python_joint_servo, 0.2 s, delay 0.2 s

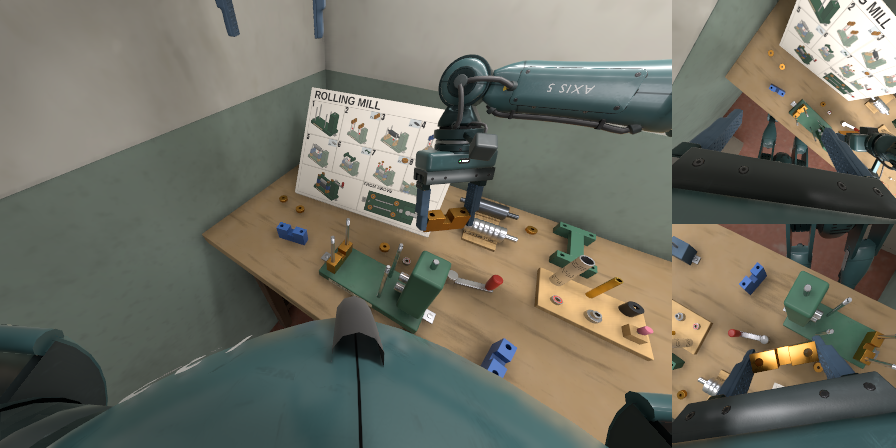R joints 108 36 -106 96 -58 100 -133, 393 -170 179, -41 -8 -91, -19 98 0, 76. L joints 129 13 -100 51 -59 113 -139, 510 117 425, 0 1 -100, 0 -100 -1, 110. Torso joints 406. Base. Head 4 48. Camera 108 5 472, 67 5 -74, 7 -100 0
right.servo_j([1.890, 0.627, -1.853, 1.683, -1.013, 1.750, -2.320])
right.gripper.move(0.076)
left.servo_j([2.247, 0.231, -1.754, 0.894, -1.036, 1.967, -2.433])
left.gripper.move(0.110)
torso.move(0.406)
base.move(0.000, 0.000, 0.000)
head.move(0.068, 0.839)

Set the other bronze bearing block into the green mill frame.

right.servo_j([1.876, 0.309, -1.763, 1.741, -1.095, 1.808, -2.664])
right.gripper.move(0.065)
left.servo_j([2.247, 0.233, -1.753, 0.899, -1.036, 1.965, -2.431])
head.move(0.068, 0.837)
